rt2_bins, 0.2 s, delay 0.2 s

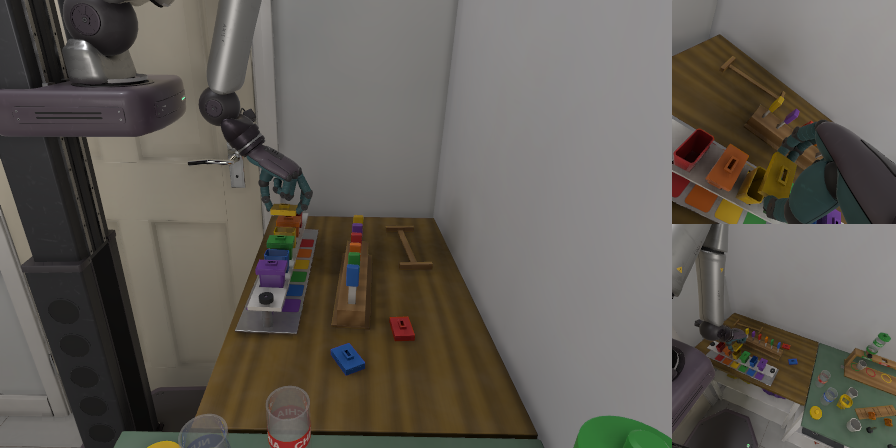R 368 -7 150, 0 0 -100, 99 -11 0, 48, tips 15 16 124, 23 79 125, 6 79 125, -10 42 56, -22 42 51. Camera 438 -843 493, 4 91 -42, 100 -4 1

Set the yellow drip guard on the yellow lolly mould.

0 128 128 128 128 128 128 168 128 128 128 128 128 128 128 128 128 128 128 128 128 128 128
